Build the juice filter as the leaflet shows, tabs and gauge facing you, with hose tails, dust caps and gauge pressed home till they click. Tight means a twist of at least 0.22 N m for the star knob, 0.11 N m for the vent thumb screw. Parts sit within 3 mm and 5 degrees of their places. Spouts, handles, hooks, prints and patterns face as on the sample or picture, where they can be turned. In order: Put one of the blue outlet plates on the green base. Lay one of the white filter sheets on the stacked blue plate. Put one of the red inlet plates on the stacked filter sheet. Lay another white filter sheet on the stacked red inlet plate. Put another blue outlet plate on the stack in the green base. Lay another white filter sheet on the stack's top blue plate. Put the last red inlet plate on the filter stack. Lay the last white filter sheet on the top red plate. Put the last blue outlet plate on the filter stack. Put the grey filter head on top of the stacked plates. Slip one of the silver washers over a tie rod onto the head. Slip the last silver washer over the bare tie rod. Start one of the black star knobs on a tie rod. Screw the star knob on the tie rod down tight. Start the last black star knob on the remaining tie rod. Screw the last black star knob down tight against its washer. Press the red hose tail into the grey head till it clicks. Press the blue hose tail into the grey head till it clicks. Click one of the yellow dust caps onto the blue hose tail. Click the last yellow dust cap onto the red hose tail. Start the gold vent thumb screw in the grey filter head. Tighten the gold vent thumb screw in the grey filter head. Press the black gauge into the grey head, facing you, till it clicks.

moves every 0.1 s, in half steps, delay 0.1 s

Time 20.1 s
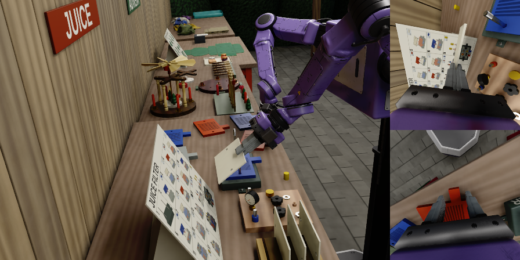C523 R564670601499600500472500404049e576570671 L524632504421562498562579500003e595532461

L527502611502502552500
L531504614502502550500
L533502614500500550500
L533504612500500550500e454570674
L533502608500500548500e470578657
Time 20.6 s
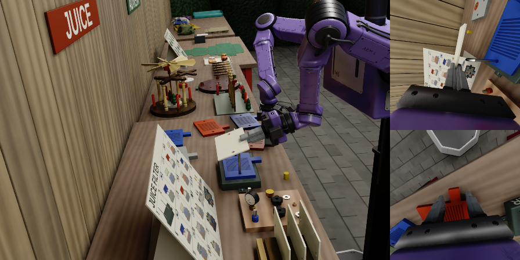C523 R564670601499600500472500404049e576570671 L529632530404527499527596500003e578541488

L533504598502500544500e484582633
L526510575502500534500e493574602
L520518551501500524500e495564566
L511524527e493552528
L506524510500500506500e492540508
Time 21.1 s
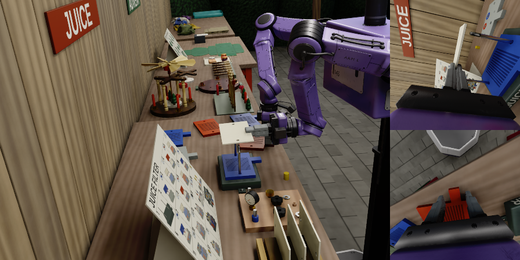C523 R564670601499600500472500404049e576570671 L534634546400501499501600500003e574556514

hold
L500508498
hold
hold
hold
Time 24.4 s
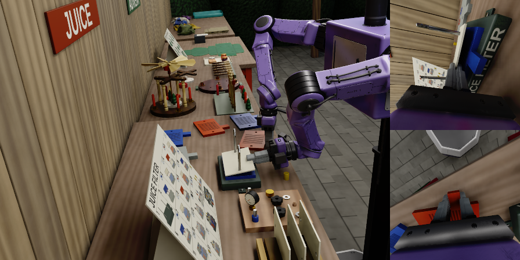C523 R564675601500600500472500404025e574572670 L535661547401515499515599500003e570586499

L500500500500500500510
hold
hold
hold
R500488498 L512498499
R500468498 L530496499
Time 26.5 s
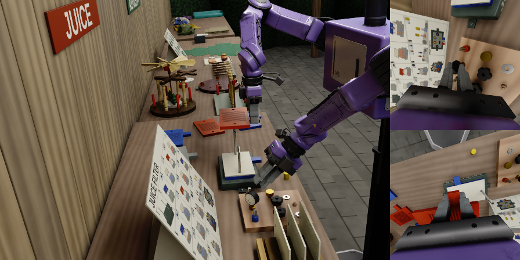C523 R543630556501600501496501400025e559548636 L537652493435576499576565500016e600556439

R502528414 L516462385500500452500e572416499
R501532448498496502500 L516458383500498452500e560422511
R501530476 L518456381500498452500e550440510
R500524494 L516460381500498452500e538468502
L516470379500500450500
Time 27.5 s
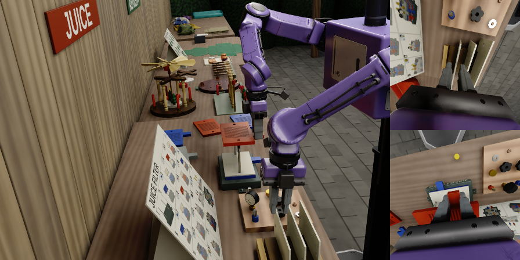C523 R544637541500600500500500400025e555553620 L542643446494600501600506501019e616543436

L503522480
hold
hold
hold
hold
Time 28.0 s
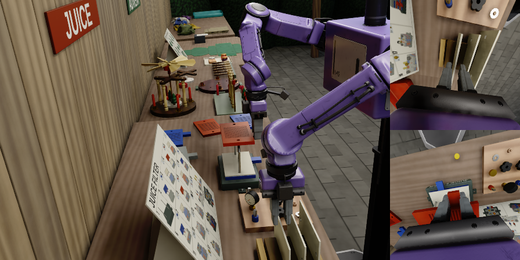C523 R544637541500600500500500400025e555553620 L542647442500600500600500501019e612545436

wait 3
R502504500 L500512500
R500512500502498502500 L500524500
R500522500 L500536500
R498528500 L500536500
R500532500 L500526500
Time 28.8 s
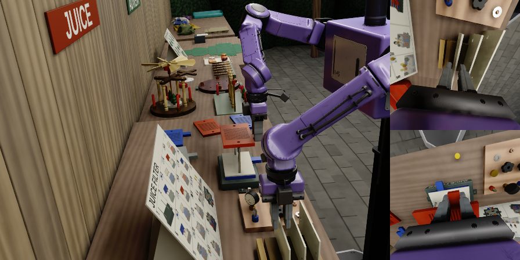C523 R544639541500600500501500400025e554554619 L542651442500600500600500501019e611547436

R500532500 L502514500
R502526500
R502518500
L500500500
hold
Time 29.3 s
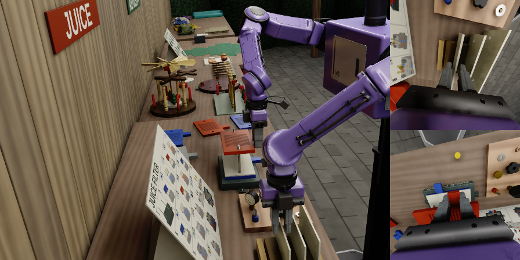C523 R544644541500600500501500400025e554556618 L542653442500600500600500501019e610548436

R502502502
hold
hold
R502502500
R502502498
R502500498
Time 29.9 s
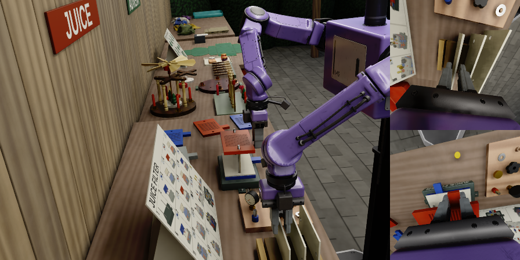C523 R544645541499600500501500400025e554556618 L542653442500600500600500501019e610548436

R504498500
R502498502
R502498504
R500498504e498508506
R498498502e498508504
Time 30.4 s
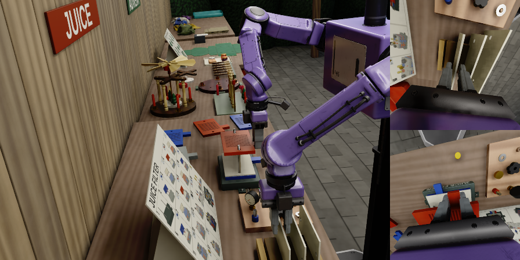C523 R544645542500600500501500400025e554556618 L542653442500600500600500501019e610548436

R498498498
R498498496
R500498496
R502498500
hold
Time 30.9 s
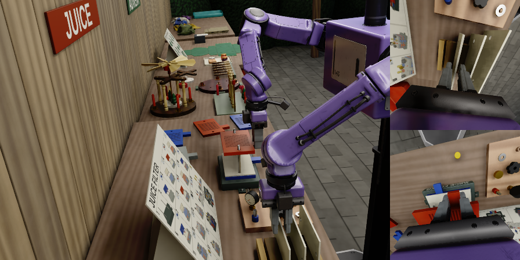C523 R544645541500600501501501400025e553557618 L542653442500600500600500501019e610548436

hold
hold
R500516500 L500500500500500498481
R500534500
R500558500 L500500500
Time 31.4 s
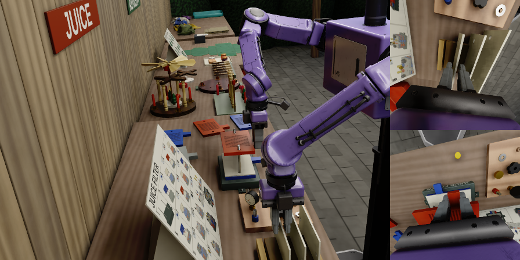C523 R544646541500600500501500400025e553557618 L542653442500600500600500501003e610548436

R500570500e491542488
R500572500
R500566500
R500552500
R500538500
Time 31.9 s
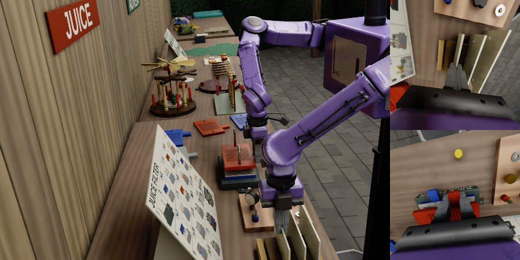C523 R544660541500600501501501400025e552564615 L542653442501600500600499501003e609548436

R500522500
hold
hold
hold
R500500500500500500513
hold
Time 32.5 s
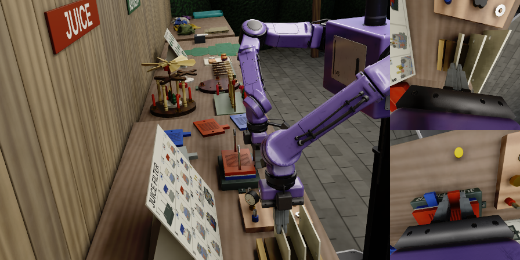C523 R544664541500600500501500400025e551567614 L542653442501600500600499501003e609548436

hold
hold
R500496500 L500496500
R502478502 L500478500
R504460508e503476518 L500454502500500502500
R500452536e504472542 L498426508500500504500
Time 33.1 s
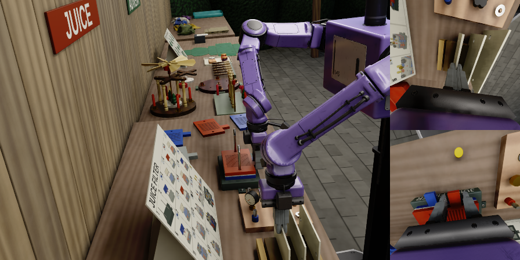C523 R544663541500600500501500400038e551567614 L542653442501600500600499501003e610548436

R495458572e508470576 L493410522500500508500
R485474605e513478601 L480420551499500520500e534458508
R480488627500500500503e520486619 L466442580498500532500
R473496635e526496619 L455462602500500542500
R469498637e534498618 L451472612500500548500
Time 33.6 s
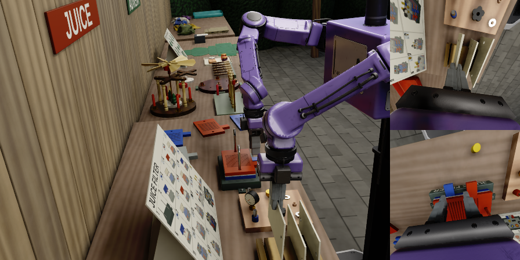C523 R542656555499600500501500400041e553561629 L539638448491600499600509501003e616541437

R463500634e541502612 L452476616502500550500
R458500632e547506608 L456480618502500550500
R448500630e547514596 L462482620502500550500
R440502627502498498503e548516584 L468484625502502550500e466478534
R432502625e545518570 L476488627502502548500e461502520
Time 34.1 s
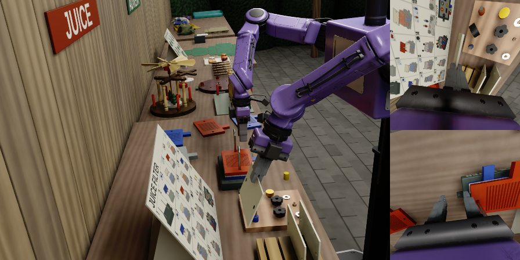C523 R534655583499600500501500400041e562562652 L530633471458591498591542501003e614534442

R426502621e541518558 L482490627502502550500e453526510
R424502616 L484488625502502550500e441538511
R420504614 L486488625501502552500
R417508612 L490488626501502552500
R411514608500498502503 L496490628501500552500
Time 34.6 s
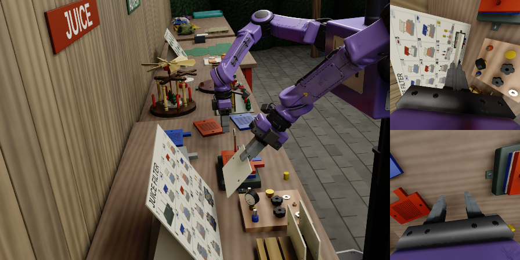C523 R519656607500600500502500400044e569566664 L526631496431572498572569500003e604537447

R403520599 L502492628503500552500
R397526593500498502504e479532481 L508496627503502552500
R394532585 L516500623501502552500
R392534579 L522504621502502550500
R392536573 L528506620502500550500
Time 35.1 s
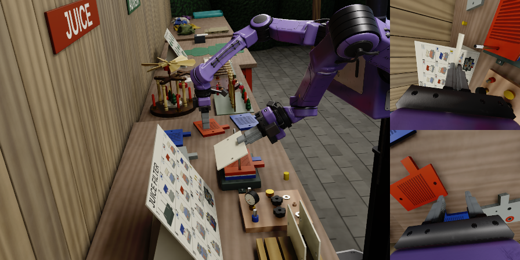C523 R500660627500600500503500400048e568571663 L526630521410543498543590500003e583543467

R399536567 L532510618502500550500
R421540552 L537510612500500548500e471562691
R446542533 L537512602500502544500e488570662
R471534515 L532516578500502534500e495570612
L524524551501500522500e497564568
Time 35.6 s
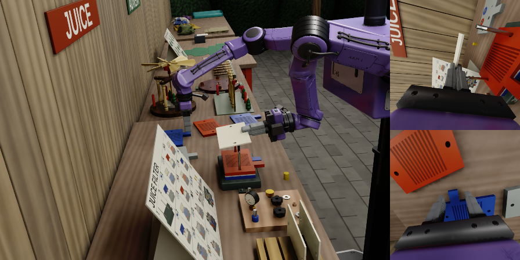C523 R481668641500600500503500400048e559581650 L532632544401510499510599500003e573553505

R494506498 L513526525501500512500e495552530
L506524510e494538508
L502516502
hold
hold
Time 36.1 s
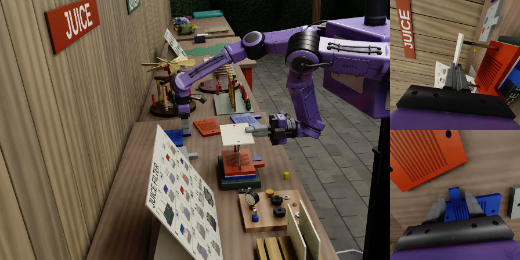C523 R480670641500600500503500400048e558584647 L535636551400500499500600500003e572564513

hold
hold
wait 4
R502508500500500498500 L500506498
R502518500 L500512498e496518494
R502526498 L500520498e494526492
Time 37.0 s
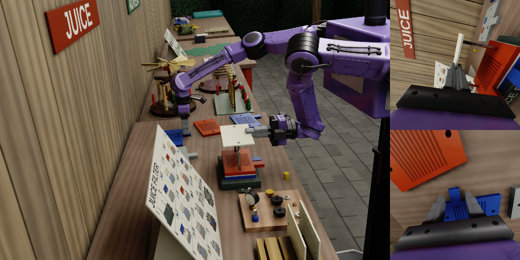C523 R480671641500600500503500400048e558584647 L535637551400500499500600500003e572564513

R500528500 L500526498e494536492
R500520500 L500530500e494534494
L502530500e494534492
L502526500e496534494
L502520498e496530490
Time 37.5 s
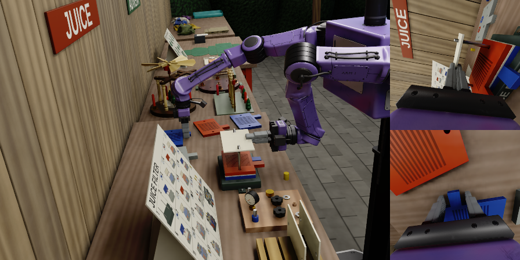C523 R480675641500600500503500400048e557587644 L535642551400500499500600500003e571570512

L500514500
L500506500
L500502500
hold
hold
R500500500500500500460 L500514500498500496500e495518482
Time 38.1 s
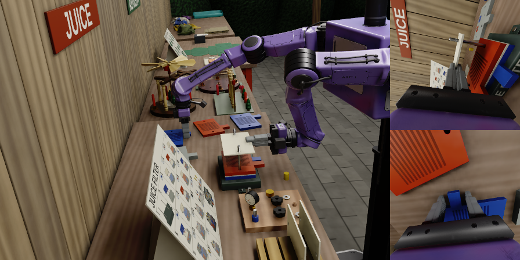C523 R480675641500600500503500400048e557588644 L535645551400500499500600500003e570574510

R500500500500500500460 L500530500498500490500e494536464
R500500498500500500463 L500546498499500484500e492546450
L500552498501500480500
L500552498501500480500
L500544500501500484500
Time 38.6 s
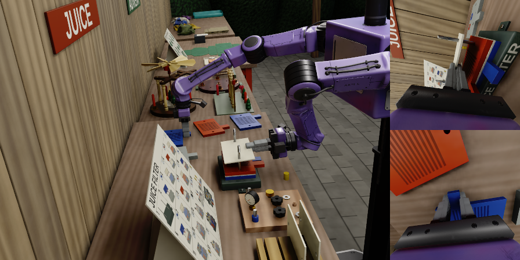C523 R480675641500600500503500400025e557587644 L535652551400509499509600500003e569580504

L500530500
hold
L502506498500500498500
hold
L500500500
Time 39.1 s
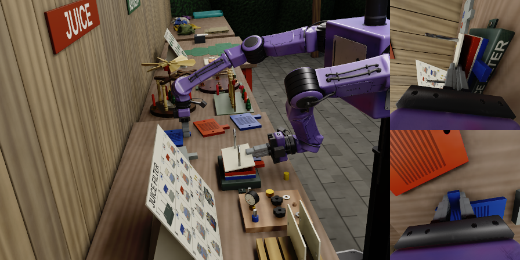C523 R480675641500600500503500400025e557587644 L535657551401514499514599500003e569585501

L500500500
L500500500500500500510
hold
hold
hold
R500488500 L512498501
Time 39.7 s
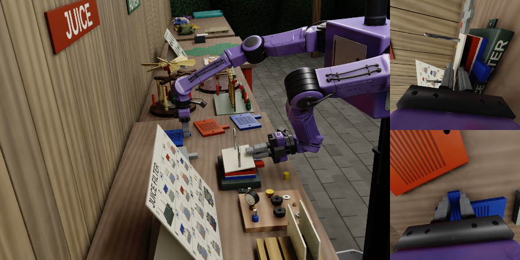C523 R480675641500600500503500400025e557587644 L535657551401515499515599500012e569585501

R502468498 L530496499
R511444485 L541492490500500496500
R530428461e521438557 L537488472500498490500
R549418436e527430565 L519482445499498480500
R562416417 L492476416499500470500
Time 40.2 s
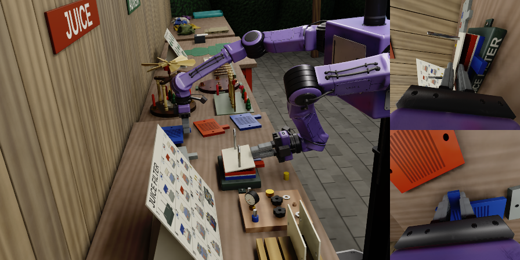C523 R481668639500600501503501400025e558581649 L540656550401517499517599500013e569583502

R569414407 L471472392500500460500
R571416403 L460470378502500456500
R573416403 L456468376502500454503e572442293
R575418405 L458468376502500454500e593440310
R575420406 L460466378502500454500e610446331
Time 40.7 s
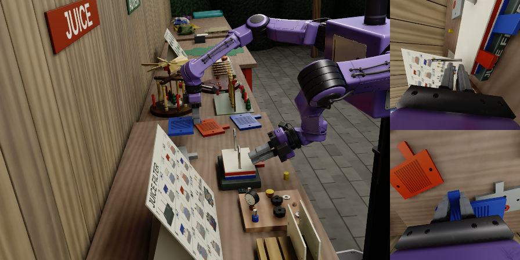C523 R494652621500600501503501400025e564568658 L535651529409542498542591499014e574571468

R575422406498502498500 L462466376502500452500
R575428400 L468468374502500452500
R577438396500502500500e501458484 L478472371502500452500
R581452392e495462476 L494478372502500452500
R583466390e490466467 L510484370502500450500
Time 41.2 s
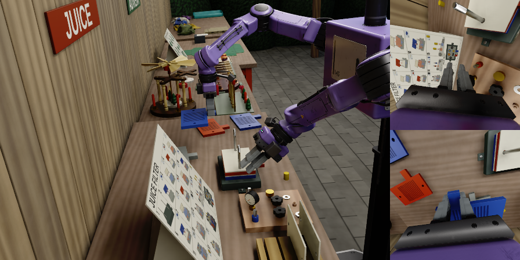C523 R509637602500600500502500400025e566558658 L528645503428569498569572500016e597561440

R585478388e484468457 L528490371502500450503
R586488386e480470449 L542496370502500452500
R588494386e479472441 L554500370502500452500
R588496386498502500500e477474433 L562504369500500452500
R585498390e480474427 L566506369500498450500
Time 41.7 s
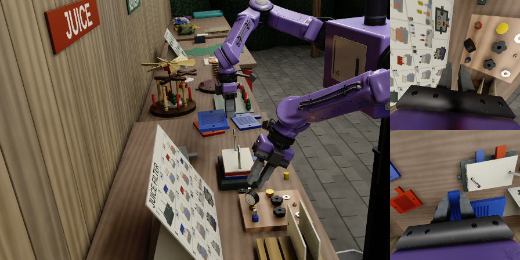C523 R526632579500600501502501400025e563551649 L532642476454589499589546500019e616556430

R581500394e480476423 L568506371500500450500
R568506411e483484429 L568504373500500450500
R549512434e485496443 L566504375500500452500
R532520459 L559510393500500458500
R515522481 L544522422498498468500
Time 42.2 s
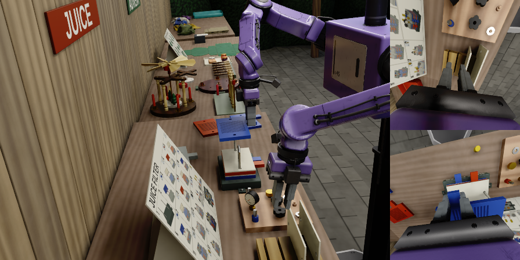C523 R542633559500600501501501400025e559547635 L545643450485599500599515500019e628557426

R506518494 L528526453497500480500
R500512500
hold
hold
hold
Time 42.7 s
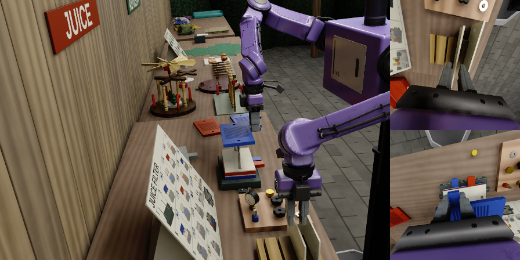C523 R543636556500600500501500400025e558548632 L551646440499600500600501500019e627557426

L502500498
hold
hold
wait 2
R502504500500500504500 L500512500500498498500
R502510500500502506500 L500526502
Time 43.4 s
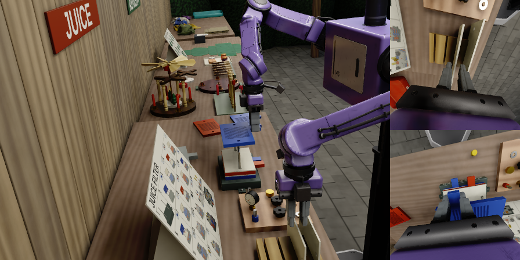C523 R543636556500600500501500400025e558548632 L551647439500600500600500500019e627557426

R502520500 L500536502
R500528500 L500538502
R500532500498500502500 L500526500
R498532500
R500526500
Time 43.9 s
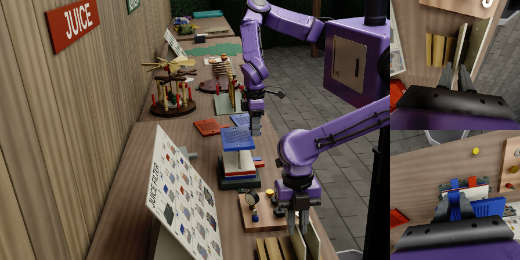C523 R544641556498600500500500400025e557549631 L551653439501600500600499501019e624559427

R502518500
R504510500
hold
hold
hold
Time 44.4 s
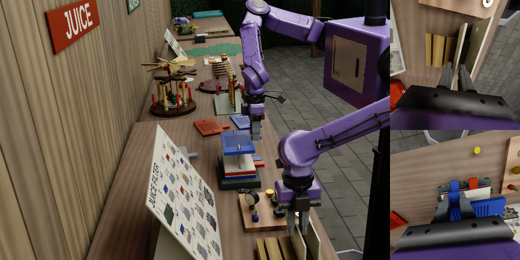C523 R544645556498600499501499400025e557551630 L551653439501600500600499501019e624559427

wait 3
R502498500
hold
hold
R502518500e494516498 L502498500500500500481
R502540500e488530489
R502562500e485540485
R502570500e485540483
R502564500e487538485
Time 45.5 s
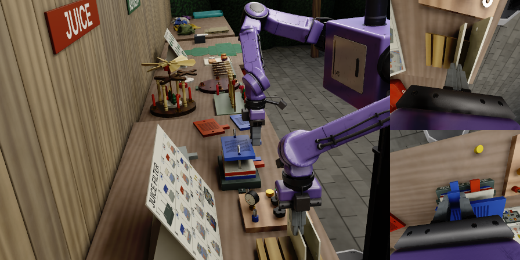C523 R544651556497600500500500400025e555554629 L551653439501600500600499501003e624559427

R502550500
R502528500
hold
R502504500
hold
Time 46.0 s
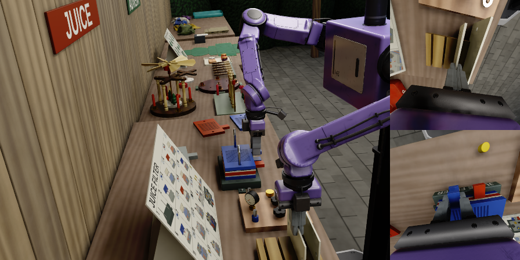C523 R544659556497600500501500400025e554559627 L551653439501600500600499501003e624559427

hold
hold
R502500500500500500513
hold
hold
hold
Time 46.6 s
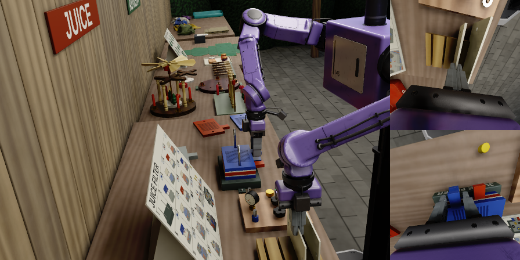C523 R544659556497600500501500400038e553559627 L551653439500600500600500501003e624559427

R500488502 L500488502
R502468502 L500468502
R501452518500498500500 L498440506500500502500
R496446548500496500500e521472561 L495414512500500504500
R488456584500494498503e528484587 L482412533501500514500
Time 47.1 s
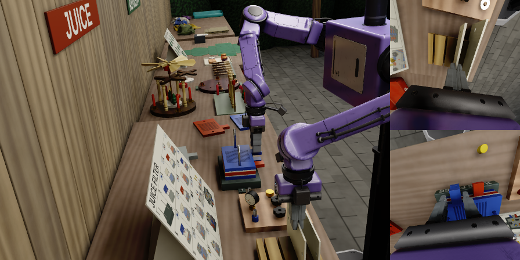C523 R544655557497600500501500400038e554556628 L551649440500600500600500501003e626558426

R479472611500492498500e537496612 L461428564501500528500
R474492627500490498500e543508614 L444450591500500538500
R470508633502490498500e547518612 L433464607500500546500
R470520633502490498505e551526607 L431472611500500548500
R470524633502490500500e555532599 L430472613500500550500
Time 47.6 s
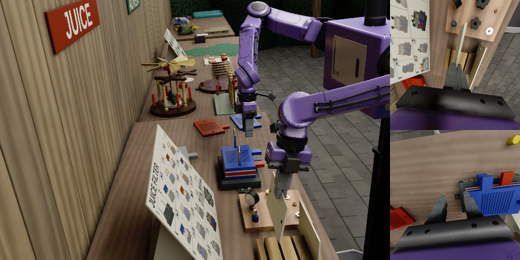C523 R539651580498600499507499400043e562555649 L542635454479598499598521501003e629556426

R472528633502490500500e562534595 L430472615502500550500
R472528633502490500500e566536589 L430470617501500552500
R472530633502490498500 L434472619501502552500e443488521
R472530633502490498500 L440476619502502550500e435492525
R470530633502490498504 L452482620502502550500
